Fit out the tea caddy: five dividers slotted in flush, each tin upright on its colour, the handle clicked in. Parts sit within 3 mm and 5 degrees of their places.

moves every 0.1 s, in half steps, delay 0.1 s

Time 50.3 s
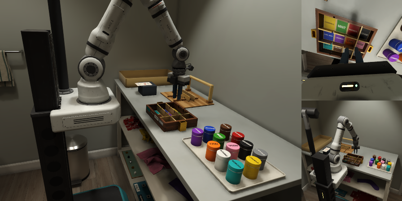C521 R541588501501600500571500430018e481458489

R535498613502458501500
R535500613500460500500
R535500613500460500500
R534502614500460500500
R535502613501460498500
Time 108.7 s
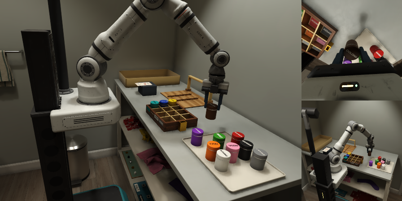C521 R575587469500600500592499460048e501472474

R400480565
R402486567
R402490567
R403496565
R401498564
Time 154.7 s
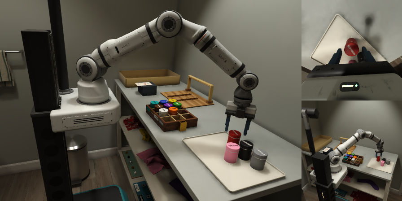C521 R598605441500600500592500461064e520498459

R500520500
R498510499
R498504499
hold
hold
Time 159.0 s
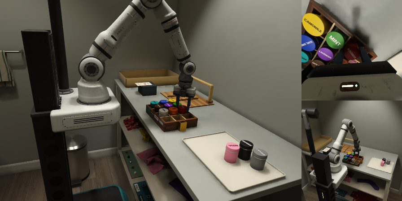C521 R550607504499600500592501461048e499471493

hold
hold
R500500500500500500516
hold
hold
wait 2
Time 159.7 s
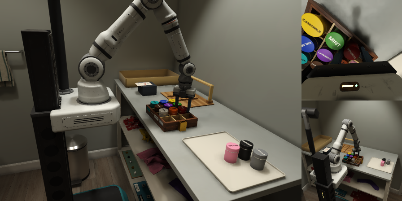C521 R550608504499600500592500461059e500472493

hold
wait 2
R501476498
R504450493
R516430472
R530428445
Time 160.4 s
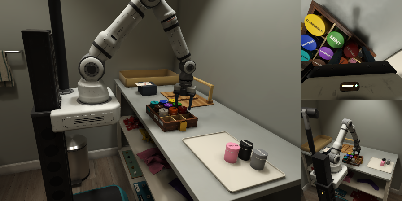C521 R550604504500600500592500461064e497469492

R546442420
R555462407
R560480400
R558490399
R558496399
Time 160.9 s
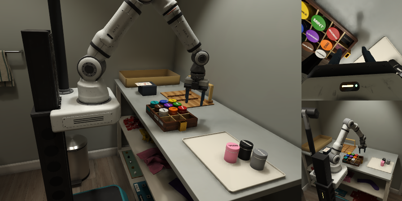C521 R562591484499600500592501461064e495467481

R558500399
R561502399
R561500399
R558500399
R558500399
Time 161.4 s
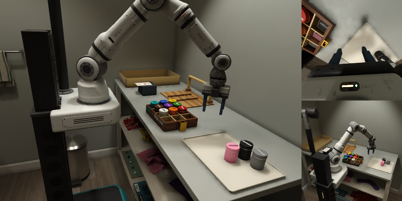C521 R578590458499600501592501461064e504475469

R559500398
R559500398
R558502399
R560504400
R560510400
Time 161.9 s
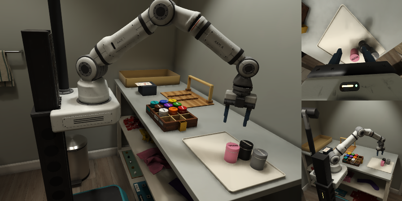C521 R593590431499600501592501461064e514490455

R559520402
R552534412
R543544430
R526544457
R512534482
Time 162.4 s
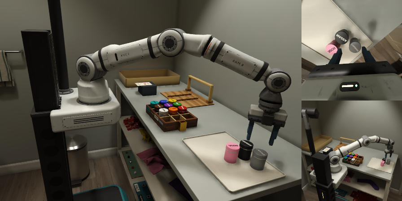C521 R607597408499600501592501461064e523517442

R503516495
hold
R500500500
hold
hold
hold
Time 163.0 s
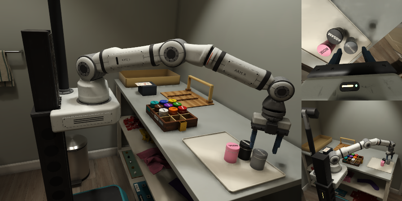C521 R608602406500600500592500461064e525523441

R498514503
R495528504
R495534504
R497530501500500500478
R500522500
R500512500
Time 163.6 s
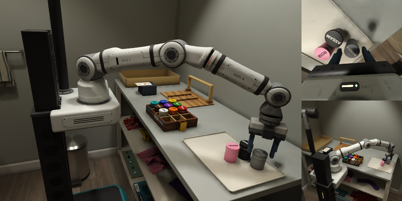C521 R608608407500600500592500461063e525524441

hold
hold
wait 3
R500476500
R500448500
R500412500
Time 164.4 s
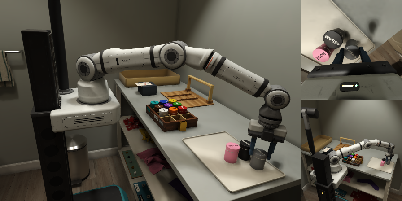C521 R608608407499600500592501461048e525524441

R494398506
R471408529
R441434555
R419462573
R413482579
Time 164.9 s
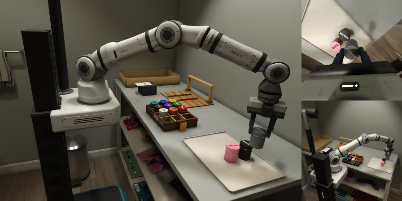C521 R602587412500600500592500461048e519503445

R412496581
R414500582
R412500583
R412500581
R412498581
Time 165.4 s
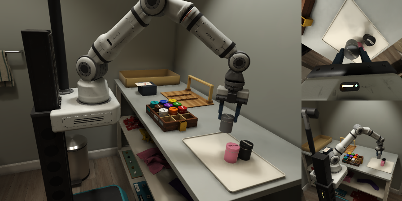C521 R580585433500600500592500461048e504478457

R412498581
R414498582
R415500580
R413500579
R413500579
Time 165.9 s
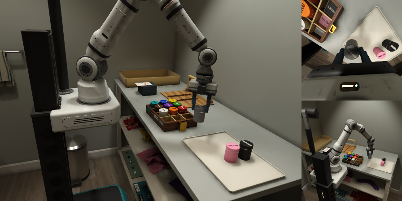C521 R557585453500600500592500461048e489464468

R415498580
R416500578
R422504573
R430510564
R451516544
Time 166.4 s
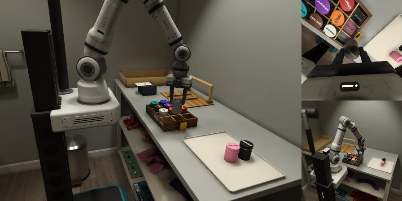C521 R535585473500600500592500461048e475455477

R474520524
R492514509
hold
hold
hold
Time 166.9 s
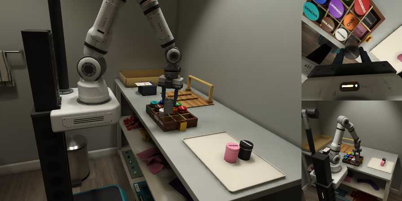C521 R528589480500600500592500461048e474455480

hold
R502516497
R502530497
R502536497
R501532498
